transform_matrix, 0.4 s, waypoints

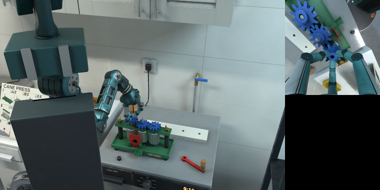R 402 -273 1041, 0 -1 -100, 7 100 -1, 20, tips 0 -19 151, 16 9 152, -15 9 152. Base. Camera -782 -109 1929, 83 -16 -54, -20 -98 -2
matrix: -0.998 0.071 0.004 0.402 0.070 0.997 -0.009 -0.273 -0.005 -0.008 -1.000 1.041; gripper: 0.020; thumb: 0.000 -0.019 0.151; index: 0.016 0.009 0.152; middle: -0.015 0.009 0.152
base: 0.000 0.000 0.000

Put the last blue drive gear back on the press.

matrix: -0.997 0.071 0.005 0.401 0.071 0.997 -0.008 -0.274 -0.005 -0.008 -1.000 1.038; gripper: 0.005; thumb: 0.000 -0.009 0.147; index: 0.005 -0.001 0.145; middle: -0.006 0.002 0.147
base: 0.000 0.000 0.001
